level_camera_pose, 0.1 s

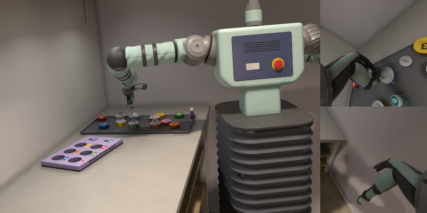R 476 381 1866, 0 100 -1, -7 1 100, 81, tips 13 -10 103, 18 89 104, 3 90 105. L -182 476 1831, -1 100 0, 20 0 -98, 0, tips 15 -32 90, 16 -44 91, 6 -38 52. Base. Camera 544, -2 25 97, 100 8 0
R619595717500600499493501600081t500500500i500500500m500500500 L454619708499600500520500402000t500500500i500500500m500500500 B500500500

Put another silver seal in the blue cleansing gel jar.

L456620708500600500513500401000t500497498i500503498
